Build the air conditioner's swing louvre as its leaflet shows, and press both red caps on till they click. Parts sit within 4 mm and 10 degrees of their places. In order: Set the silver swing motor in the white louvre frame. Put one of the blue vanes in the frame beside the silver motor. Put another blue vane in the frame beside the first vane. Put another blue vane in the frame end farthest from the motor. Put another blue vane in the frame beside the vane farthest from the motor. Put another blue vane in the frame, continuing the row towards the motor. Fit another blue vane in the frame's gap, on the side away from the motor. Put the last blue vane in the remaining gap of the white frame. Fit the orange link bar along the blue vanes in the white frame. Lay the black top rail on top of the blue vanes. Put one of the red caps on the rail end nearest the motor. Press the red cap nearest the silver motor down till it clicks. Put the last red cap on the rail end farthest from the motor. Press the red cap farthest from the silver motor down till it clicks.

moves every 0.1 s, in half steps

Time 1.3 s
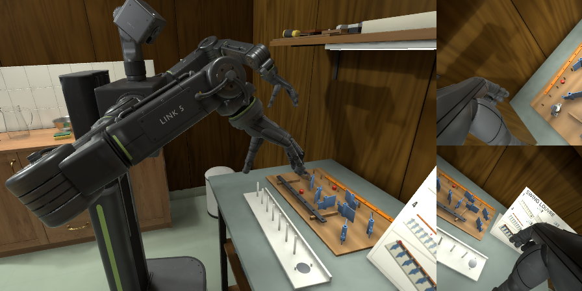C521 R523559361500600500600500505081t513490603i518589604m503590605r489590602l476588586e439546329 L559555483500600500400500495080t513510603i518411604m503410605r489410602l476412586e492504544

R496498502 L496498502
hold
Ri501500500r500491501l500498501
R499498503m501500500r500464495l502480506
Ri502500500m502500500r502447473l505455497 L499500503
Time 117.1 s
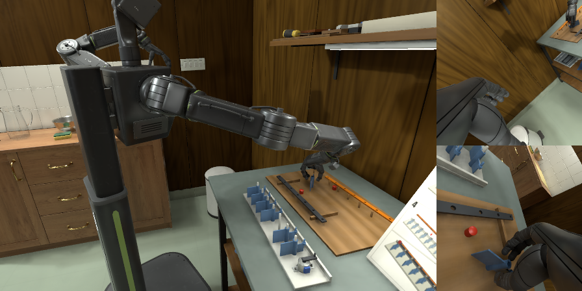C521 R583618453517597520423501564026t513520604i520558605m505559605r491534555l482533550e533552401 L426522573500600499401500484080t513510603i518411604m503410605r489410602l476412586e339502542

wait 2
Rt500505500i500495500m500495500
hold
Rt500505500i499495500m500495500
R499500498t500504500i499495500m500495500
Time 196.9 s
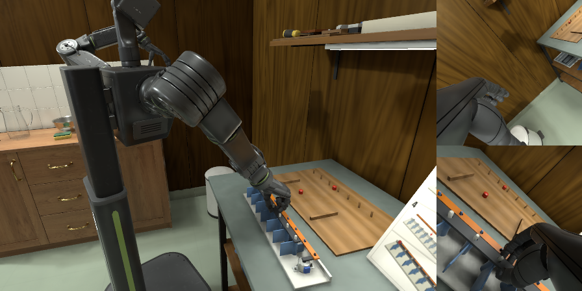C521 R538615404501600501597499523014t513525605i520552606m505551606r491535551l482534547e486518353 L426522573500600500401500484080t513510603i518411604m503410605r489410602l476412586e339502542

hold
Rt500505499m500497499
Rt500501500i500499500m500499500
Rt500499500i500501500m500501500
Rt500499500i500502500
Rt500498500i500502500m500502500
Rt500498500i500503500m500503500
Rt500495500i500505500m500507500r500500501
Rt500494499i500507499m500508499r500500502l500500501
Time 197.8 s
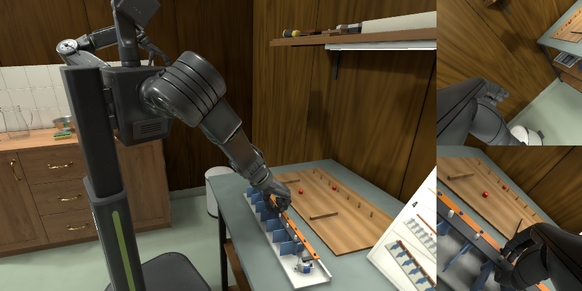C521 R538615404501600501597499523021t513522605i520555606m505555606r491535551l482534547e486518353 L426522573500600500401500484080t513510603i518411604m503410605r489410602l476412586e339502542

Rt500496499l500499502
Ri500503500m500502499r500500502l500499502
Rl500499502
Rr500500502
hold
Ri500499500
Rr500499501
hold
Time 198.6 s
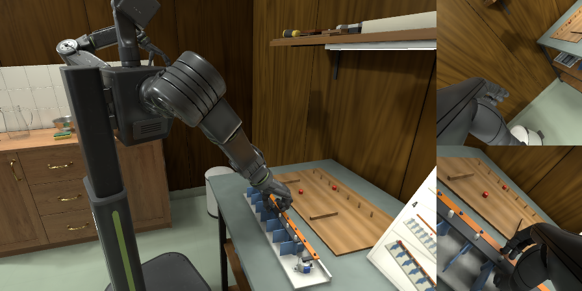C521 R538615404501600501597499523029t513518604i520560605m505560605r491534555l482532550e486518353 L426522573500600500401500484080t513510603i518411604m503410605r489410602l476412586e339502542

hold
R500480500t500502500i499498500m500499500
R504462505t500504500m500498500r500500498l501501499
R527454520500502500500t499500500i499500500m500499500r501500500l501500500
R557458539500504500500i500501500r500500501
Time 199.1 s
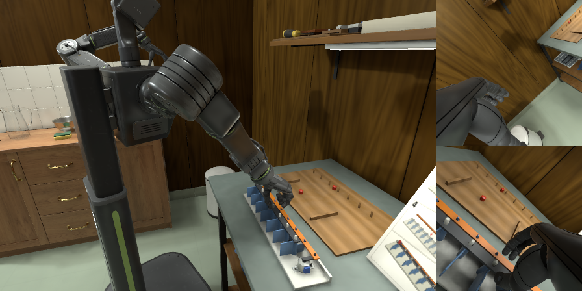C521 R539610405501600501597499523025t513521604i519558605m505559605r492534555l482533549e485515353 L426522573500600500401500484080t513510603i518411604m503410605r489410602l476412586e339502542

R589472559500508500500t500498500m500501500r500500501l500500501
R609486574500510500500
R620496582500510500500
R623500585500510500500
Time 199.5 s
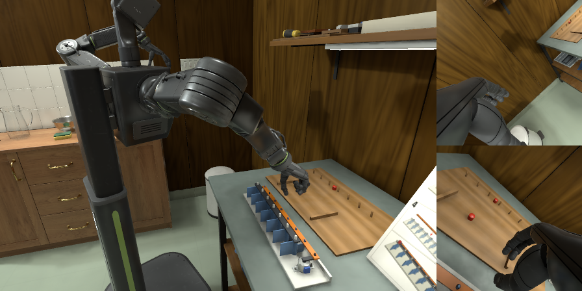C521 R555607416500600501598500518028t513519604i520559605m505560605r492534556l482533550e498522357 L426522573500600500401500484080t513510603i518411604m503410605r489410602l476412586e339502542

R624498587500510500500
R624498587499510498500
R624498587499512498500
R621500586499512498500e584582591
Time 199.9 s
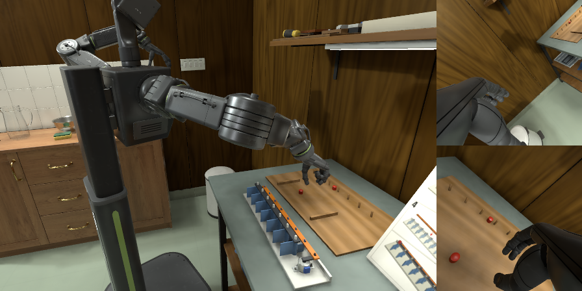C521 R576607430499600501599501512028t513519604i520559605m505560605r492534556l482533550e513538367 L426522573500600500401500484080t513510603i518411604m503410605r489410602l476412586e339502542

R620500584499512498500
R614500580499510498500
R600512570498508496500
R580524555498506496500
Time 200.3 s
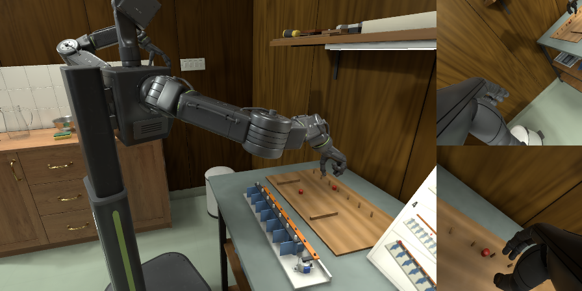C521 R596608443498600501600502506028t513519604i520559605m505560605r492534556l482533550e525549384 L426522573500600500401500484080t513510603i518411604m503410605r489410602l476412586e339502542

R550536534
R525538515
R508528503
hold
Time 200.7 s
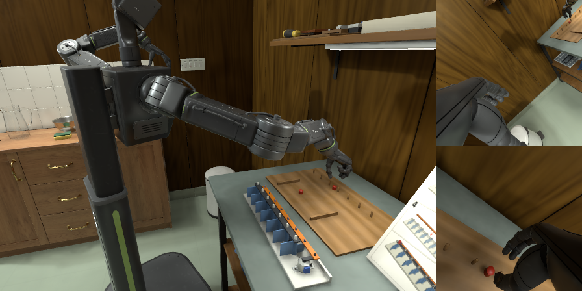C521 R602614448499600500600501505028t513519604i520559605m505560605r492534556l482533550e528554392 L426522573500600500401500484080t513510603i518411604m503410605r489410602l476412586e339502542

hold
hold
hold
R497512499
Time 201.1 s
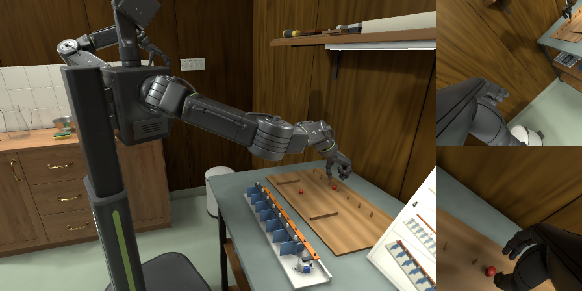C521 R602615448500600500600500505028t513519604i520559605m505560605r492534556l482533550e528554392 L426522573500600499401500484080t513510603i518411604m503410605r489410602l476412586e339502542

R497524499500502500500
R497536499
R497540499
R497538499
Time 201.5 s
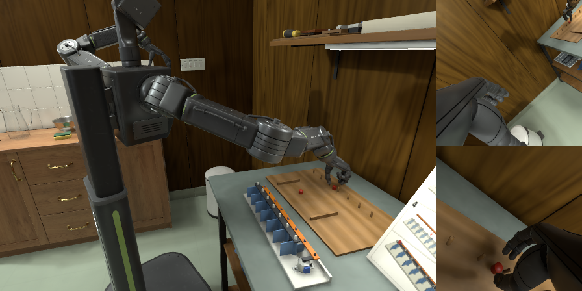C521 R602621448499600500600501504028t513519604i520559605m505560605r492534556l482533550e528556393 L426522573500600499401500484080t513510603i518411604m503410605r489410602l476412586e339502542

R497532499499500498500
R497522499
R497514499
hold
